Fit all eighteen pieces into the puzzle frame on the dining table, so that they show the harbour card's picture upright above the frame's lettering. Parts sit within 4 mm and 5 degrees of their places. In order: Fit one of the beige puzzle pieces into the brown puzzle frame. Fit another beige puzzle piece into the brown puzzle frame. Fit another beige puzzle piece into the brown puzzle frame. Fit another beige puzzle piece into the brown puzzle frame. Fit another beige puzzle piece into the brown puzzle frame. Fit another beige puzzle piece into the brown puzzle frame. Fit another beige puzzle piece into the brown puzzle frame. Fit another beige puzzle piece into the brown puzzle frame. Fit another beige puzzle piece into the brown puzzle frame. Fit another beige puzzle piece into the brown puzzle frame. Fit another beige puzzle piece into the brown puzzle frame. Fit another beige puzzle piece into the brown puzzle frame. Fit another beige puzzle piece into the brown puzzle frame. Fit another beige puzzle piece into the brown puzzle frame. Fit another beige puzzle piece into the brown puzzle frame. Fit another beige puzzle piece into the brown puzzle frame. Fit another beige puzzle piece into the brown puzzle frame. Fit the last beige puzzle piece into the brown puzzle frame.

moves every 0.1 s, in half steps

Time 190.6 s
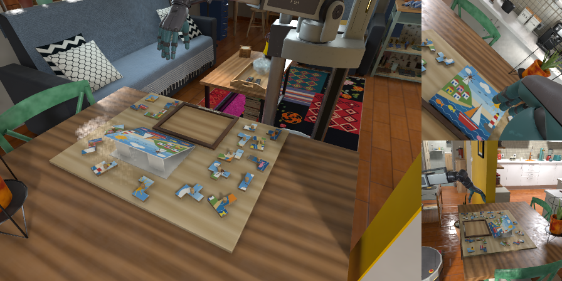C539 R470572464500600500461500408093t515490622i521603619m504605623r487605619l472601598e499529501

R501502498
R501512498
Re500500500
R499512497e500498500
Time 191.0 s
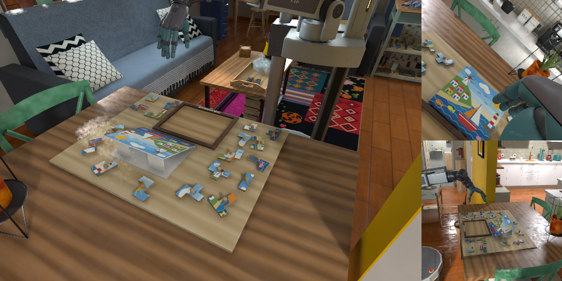C539 R470572464500600500461500408093t515490622i521603619m504605623r487605619l472601598e499528501

Re499496502
Re502496501
Re502494501
Re502496501
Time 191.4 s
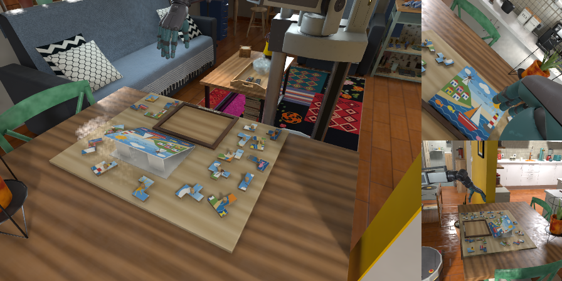C539 R470572464501600500461500408093t515490622i521603619m504605623r487605619l472601598e499527501

Re499496502
R501508498
hold
hold
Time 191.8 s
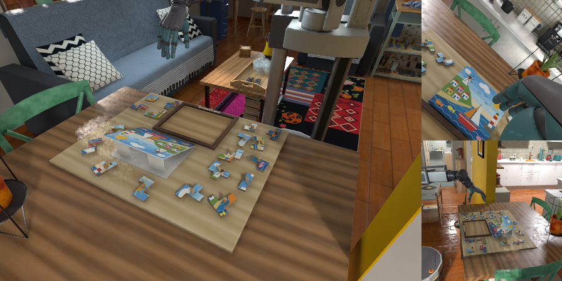C539 R470572464500600500461500408093t515490622i521603619m504605623r487605619l472601598e499527501

hold
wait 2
Ri499500500m500495501r500499500
Ri497500500m500474499r500482503l500494503
Ri495500500m501447484r501452496l501474507
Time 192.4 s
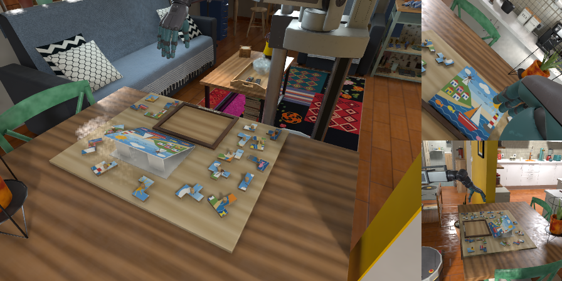C539 R470572464500600500461500408093t515490622i520603619m504596624r487600621l472600599e499527501

Rm502443468r502438475l507445495
Rm502461467r503450462l509442475
Ri499500500r503474464l507463469
Rm501495491r501492484l503486478
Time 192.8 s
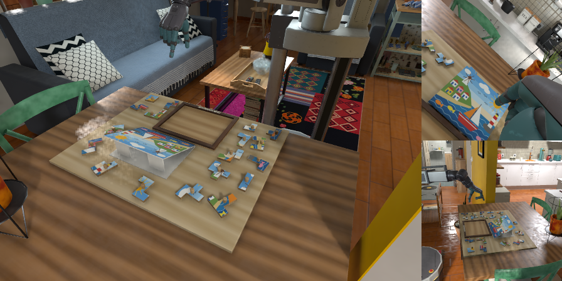C539 R470572464500600500461500408065t515490622i516603619m506538590r490534587l479537582e499527501

Rr501498496l503496489
R498512499t500502500i500499500r500499496l502498494
R494518506500506500500t500505500i499496501
R485528514500514500500t500508500i499493502
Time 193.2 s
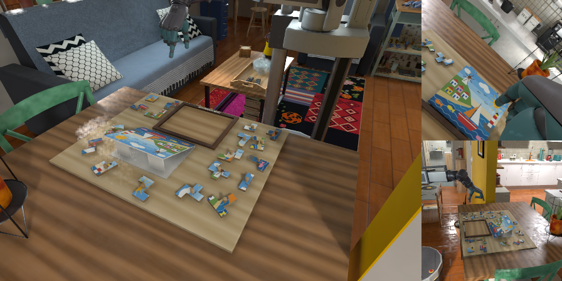C539 R470573464500600500460500408062t515492622i516602619m506537587r491532580l482533571e499527501

R473544527500526500500t500510500i500491503
R462560543500538500500t500511500
R451576556502550501500t500511500i500493502
R442584564502558501500t500511500i500492501
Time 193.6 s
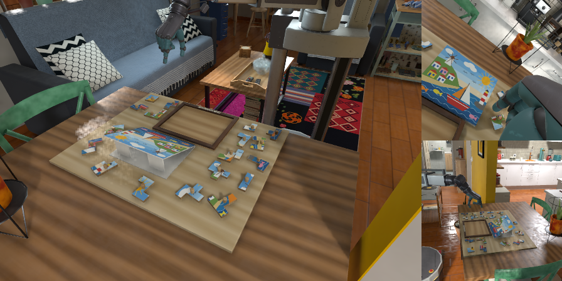C539 R462582473501600500438501422044t515505622i516592622m506537587r491532579l482533570e499535506

R439588567501562503500t500509500i500490501
R439590567501562503500t500506500i500490501
R439590569501562503500t500504500i500490501
R439588569501562503500t500504500i500489500
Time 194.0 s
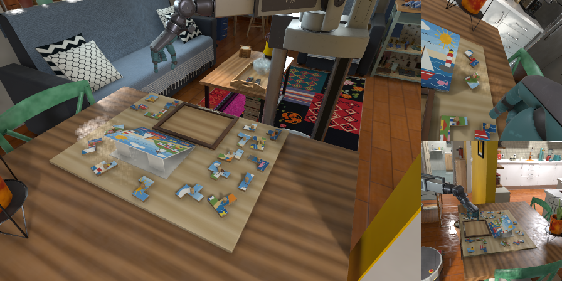C539 R450599487501600499410501456029t515514622i516580623m507536587r491532579l482533570e495549511

R439590567501562503500t500505500i500491500
R440588565501560503500t500506500
R446580559501554503500t500507500i500495500
R454568548504544501500t500507500i500495500
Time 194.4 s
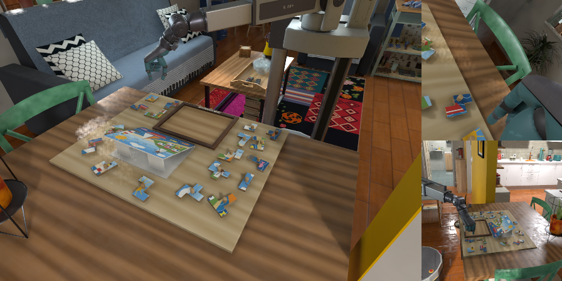C539 R439613500501600499400501493019t515520622i516571623m507536587r491532579l482533570e488563514

R468550534504532501500t500503500
R481536521502522501500t500505500
R491520508t500502499i500497499r500500499
Rt500507498i500492499m500499497r500499496l501499498
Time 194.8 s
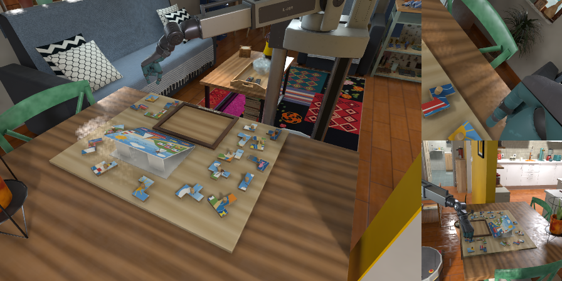C539 R433621506501600500401501514009t515527622i516566623m507536587r491532579l482533570e484568514

Rt500502500i500501500m499500500r500500499l500500501
Rt500503499i500501500m500500499r500500499l500500501
Rt500507498i500496499m500499496r500499496l501500498
Rt500499500i500502500m500500501r501500500l500500501
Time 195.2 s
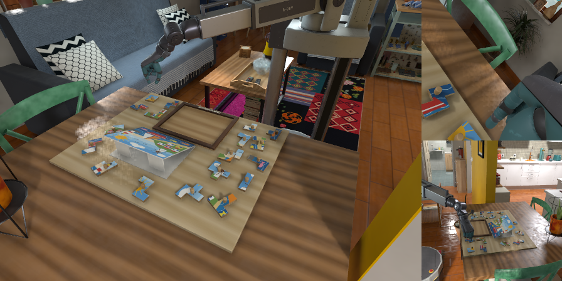C539 R432621506500600500401500514003t515532621i516563622m506536585r491531577l482532569e484568513

Rt500497501r500500501
hold
R501512498i500499500
R501516498
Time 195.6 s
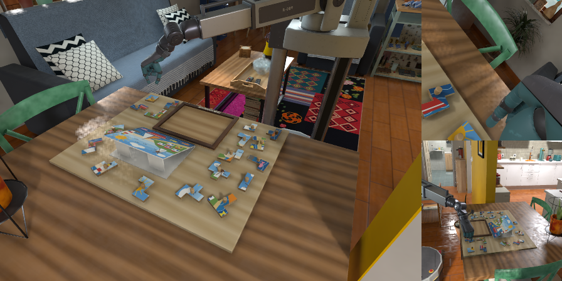C539 R433621506500600500401500514007t515529621i516565622m506536587r491531578l481532570e484568513

R501518496i500499500
Ri500502500
hold
Ri500501500
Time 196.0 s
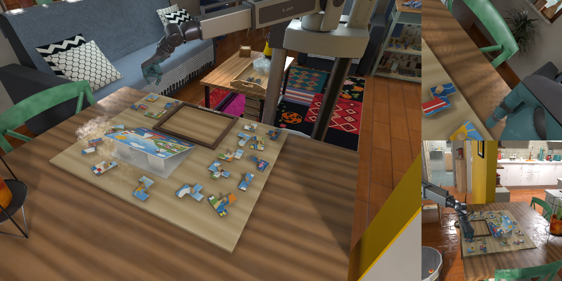C539 R433622506500600500401500514007t515529622i516565622m506536587r491531578l481532570e484569513

hold
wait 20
R499514497
R495532494
R492552491
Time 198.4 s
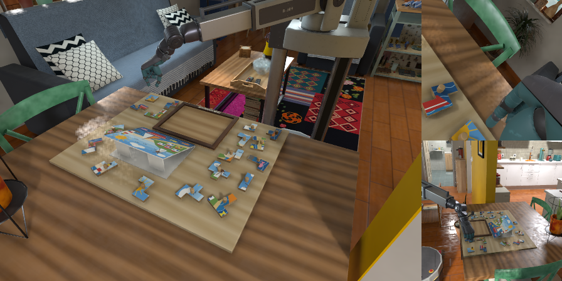C539 R432625506500600500401500514007t515529622i516566622m506536587r491531578l481532570e483571513

R491562489
R493562489
R496554492499500502500
R497544495
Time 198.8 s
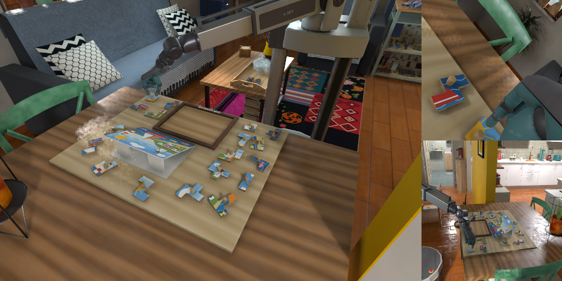C539 R431635504500600500401500514007t515529622i516566622m506536587r491531578l481532570e481580512

R499536497
R499528497
R501518498
R501512498
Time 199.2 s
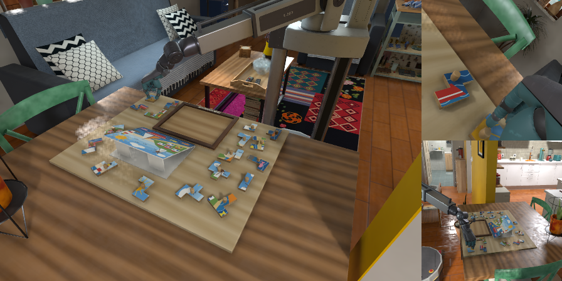C539 R430639504500600500401500514007t515529622i516566622m506536587r491531578l481532570e481583511

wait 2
Rt499502501i501498500
hold
Rt500503501
Rt500504500i501498500
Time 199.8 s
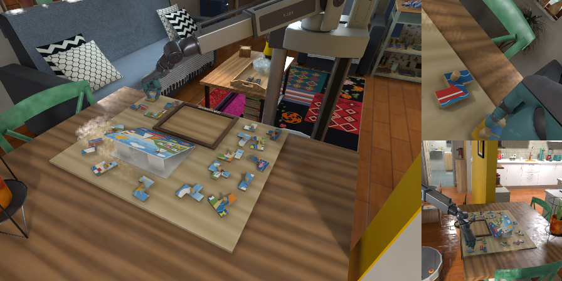C539 R430639504500600500401500514004t515531623i517564622m506536587r491531578l481532570e481583511

Rt501505500
Rt501505500
Rt501505500i501498500
Rt501505499i501498500
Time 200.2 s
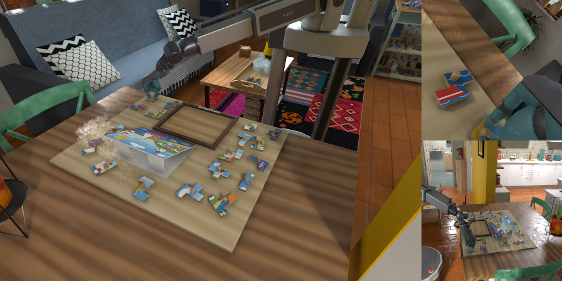C539 R430639504500600500401500514000t516537623i518562622m506536587r491531578l481532570e481583511

Ri501497499
Rt501506498
Rt500507498i501498500
Rt500507498
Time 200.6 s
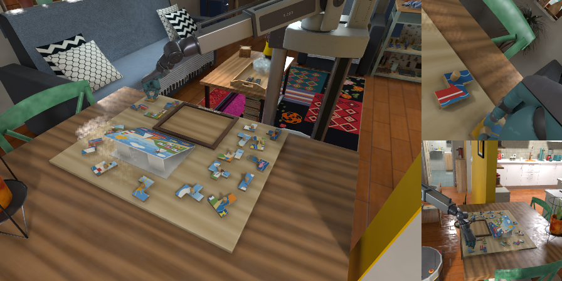C539 R430639504500600500401500514000t516540622i519563623m506536587r491531578l481532570e481583511

R501508498t500507498
R501500498t499507498
R499488497t499506498
R502474494500498500500
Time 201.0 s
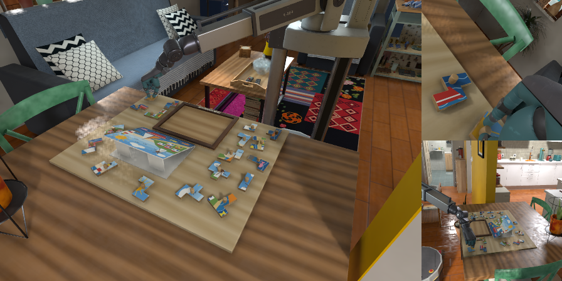C539 R430637504500600500401500514000t515540622i519563623m506537587r491531578l481532570e481582511

R506464487500492500500
R515466473500480500500
R522474457500468500500
R532490439500454500500
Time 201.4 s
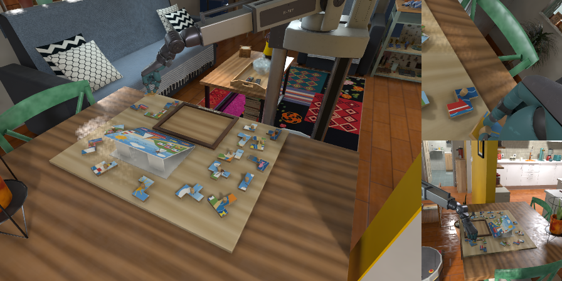C539 R433628499500600500400500500000t515540622i519563623m506537587r491531578l481532570e484574510

R539504428500444500500
R541510421500438500500
R543510417501438498500
R543512415501436498500
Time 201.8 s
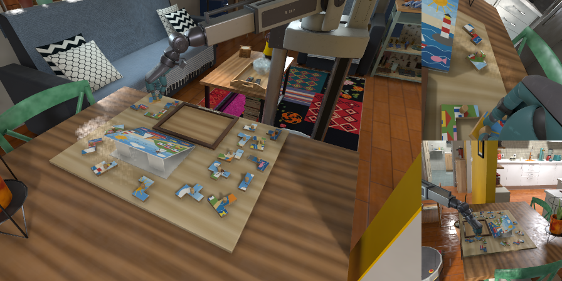C539 R443627481500600501411500454000t515540622i519563623m506537587r491531578l481532570e488573506

R544512417498436499500
R544512417498436499500
R542512419498438499500
R539512422499442497500
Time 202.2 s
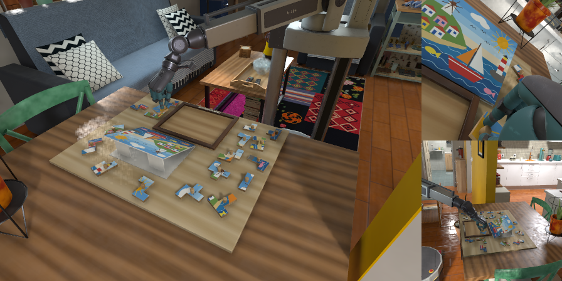C539 R450627467499600501436500423000t515540622i519563623m506537587r491531578l481532570e488573500

R537512428499444497500
R530514444499456497500
R521520460498468499500
R512530476498482499500
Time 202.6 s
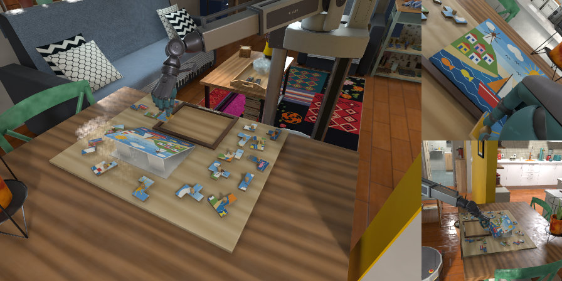C539 R457628454499600500465500406000t515540622i519563623m506537587r491531578l481532570e485574492

R504538489
R501538496
R500532500
R500522500
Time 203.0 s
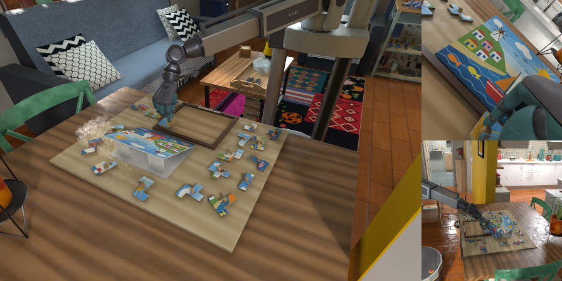C539 R457633453500600499466499406000t515540622i519563623m506537587r491531578l481532570e485579492

hold
hold
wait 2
R501512503496496505500
R503516505491494508500
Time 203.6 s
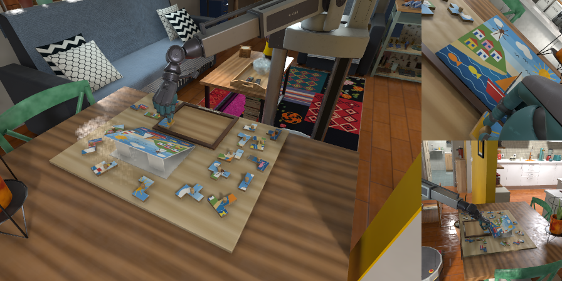C539 R457634454499600498467498406000t515540622i519563623m506537587r491531578l481532570e485580492

R503520505492496506500
R502522501
R499522497
R497520497
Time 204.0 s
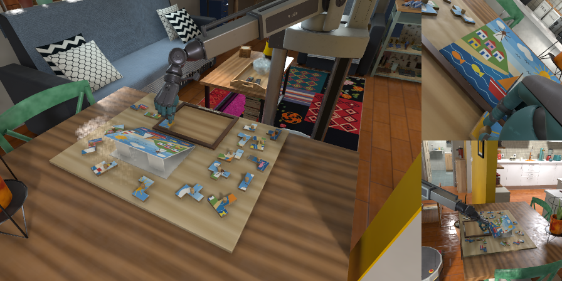C539 R458636454496600495469494405000t515540622i519563623m506537587r491531578l481532570e486583494

R497516497
R501514498
R501512498
hold
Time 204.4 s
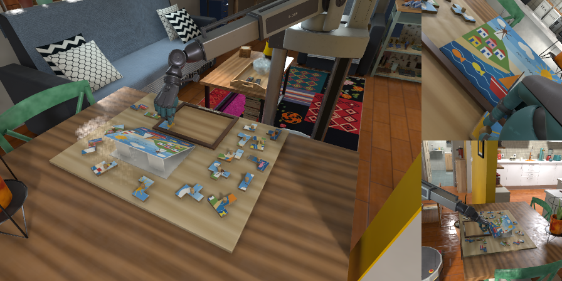C539 R457637454496600495469494405000t515540622i519563623m506537587r491531578l481532570e486584494

hold
Rt499500500i500498500
Ri500499500
Rt500500499i500501500
Rt500500499
Ri500501500
Rt500499500i500501500
Rt500497500i500503500
Rt500492500i499505500
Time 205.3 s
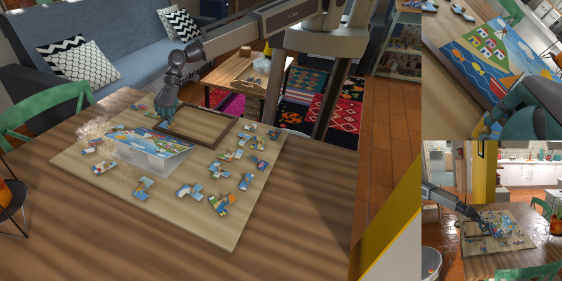C539 R457637454496600495469494405000t515538622i519565623m506536587r491531578l481532570e486584494

Rt500492500i497504500
Rt500494500i497501500
R501506498i498498500
R501498498
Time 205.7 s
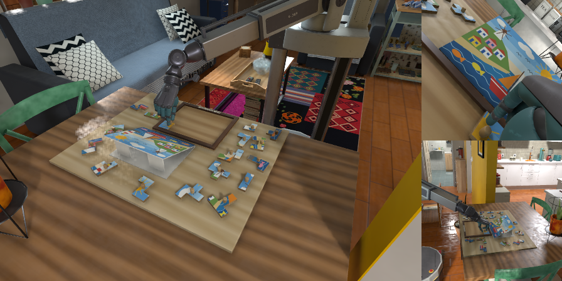C539 R457637454496600495469494405007t515530622i516568623m506536587r491531578l481532570e486583494

R499486496i499498500
R500476492500502500500
R507470477501506498500
R514472456503510499500
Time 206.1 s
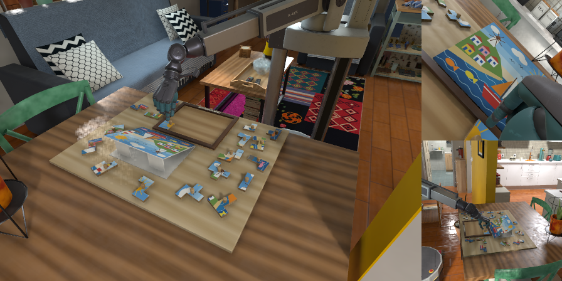C539 R458630452496600495467494406007t515530622i515566623m506536587r491531578l481532570e487578492

R519474433503514499500
R525474413503518497500
R530470398503522497500
R532466391503526497500
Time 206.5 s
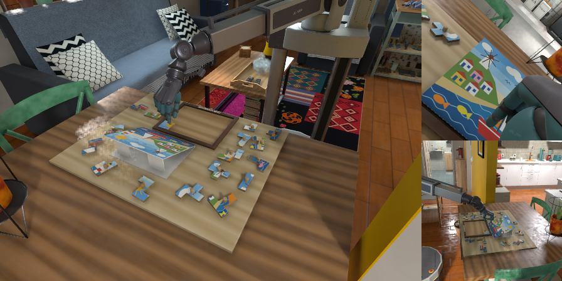C539 R462624438498600497457497410007t515530622i515566623m506536587r491531578l481532570e493570476

R532470397503524497500
R528474410501520498500
R522484429501516498500
R515492452501510498500
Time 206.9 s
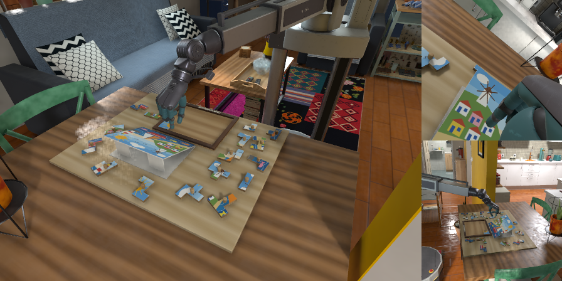C539 R468615417500600500442500418007t515530622i515566623m506536587r491531578l481532570e500563457

R506500473500506500500
R501506490
hold
hold
hold
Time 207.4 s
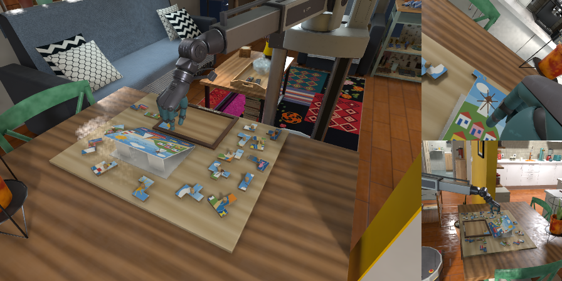C539 R469614413500600500440500420007t515530622i515566623m506536587r491531578l481532570e501562454

hold
R500512500
R499512502
hold
R500510500
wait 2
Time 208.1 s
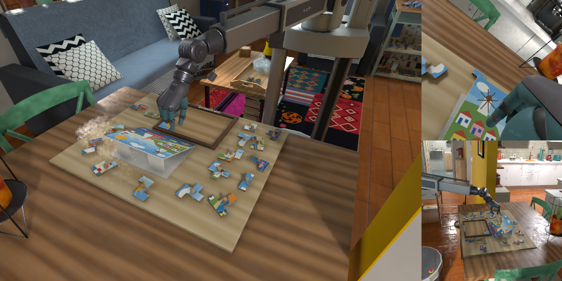C539 R469614414500600500440500420007t515530622i515566623m506536587r491531578l481532570e501563454

B507497500
B519491500
B533484500
B544478500
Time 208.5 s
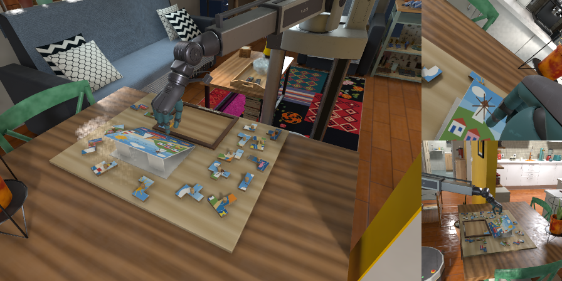C539 R466615410500600500440500420007t515530622i515566623m506536587r491531578l481532570e495564449

B550476500
B549476500
B544478500
B534483501
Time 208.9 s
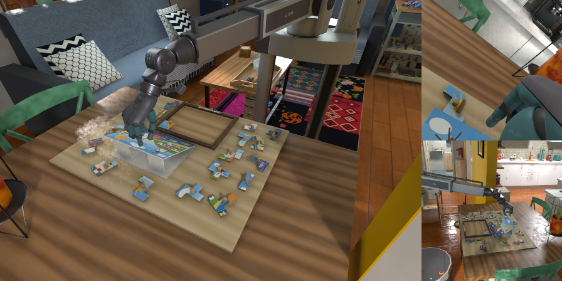C539 R446614394500600500440500420007t515530622i515566623m506536587r491531578l481532570e479562435

B521490501
hold
hold
hold
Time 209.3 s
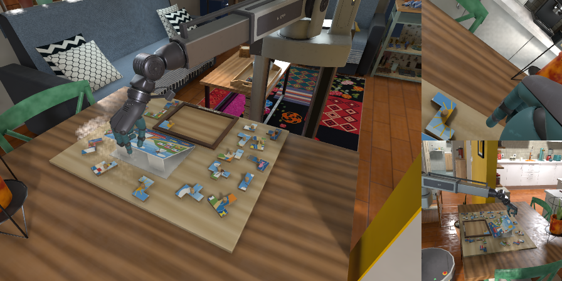C539 R442616389500600500440500420007t515530622i515566623m506536587r491531578l481532570e476562430

hold
hold
hold
hold
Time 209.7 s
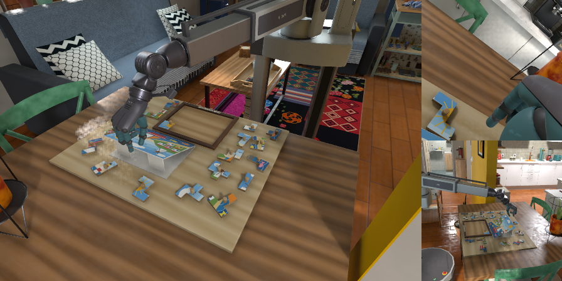C539 R442615389500600500440500420007t515530622i515566623m506536587r491531578l481532570e476562431

hold
hold
hold
R505506491500502500500
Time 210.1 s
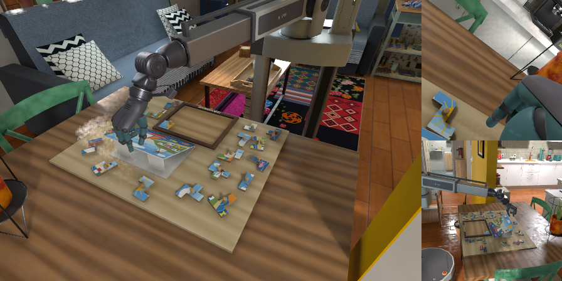C539 R442615390500600500440500420007t515530622i515566623m506536587r491531578l481532570e476562431

R510514480500506500500
R516526461500510500500
R520538450499512502500
R519542452499512502500
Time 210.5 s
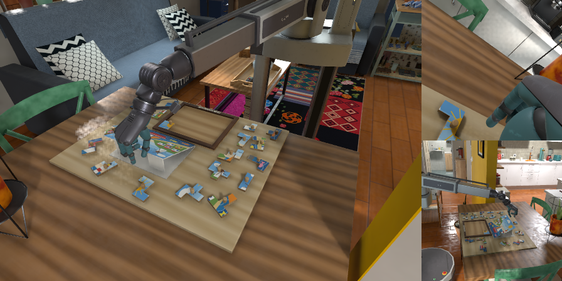C539 R445622381500600500435500424007t515530622i515566623m506536587r491531578l481532570e479567423

R516542461500510500500
R510536476
R505534489
R504526499
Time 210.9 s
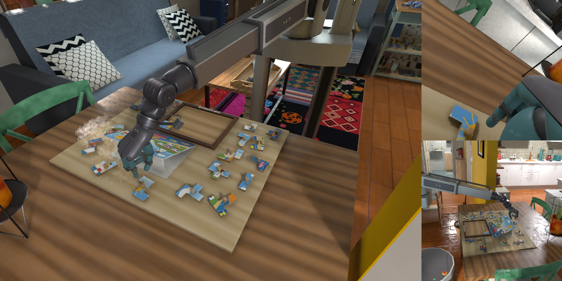C539 R447630377500600500432501427007t515530622i515566623m506536587r491531578l481532570e481574417

R504520501
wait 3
R502500501
hold
R502496501
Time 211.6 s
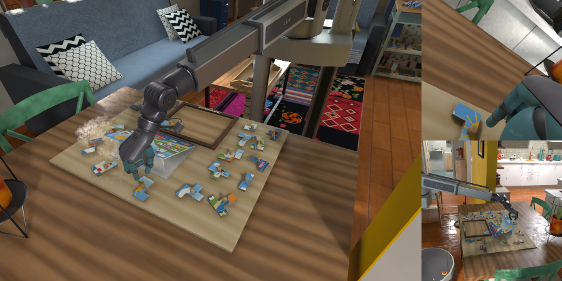C539 R447631377500600500432500427007t515530622i515566623m506536587r491531578l481532570e481576417

R504492501
R504492501
hold
hold
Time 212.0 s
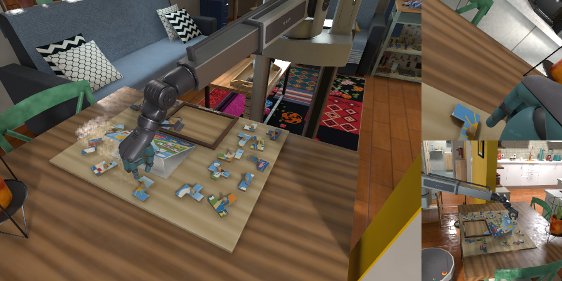C539 R447630377500600500432500427007t515530622i515566623m506536587r491531578l481532570e481575417

hold
R502514492
R502528486499502502500
R504534487
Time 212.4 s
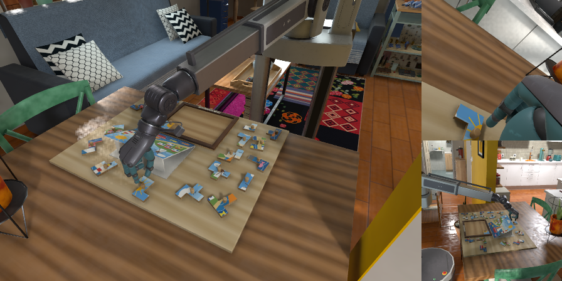C539 R447634375500600500431500427007t515530622i515566623m506536587r491531578l481532570e481578416

R505530491
R503522497
R502514501
R502508501
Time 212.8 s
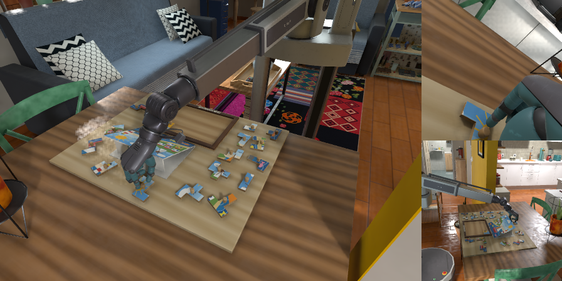C539 R447638374500600500431500427007t515530622i515566623m506536587r491531578l481532570e481582415

hold
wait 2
Rt500503501i501497500
hold
hold
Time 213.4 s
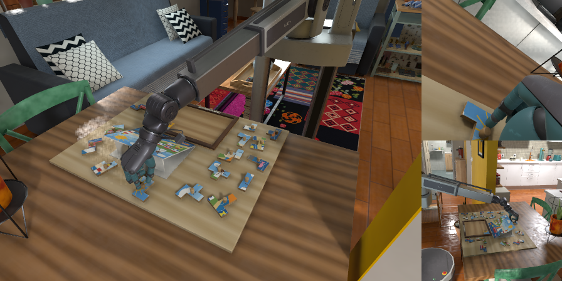C539 R447638374500600500431500427005t515531622i516564623m506536587r491531578l481532570e481583415

Rt500505500i501497500
Rt500505500
Rt501505499i501497499
Rt501505499i501497499
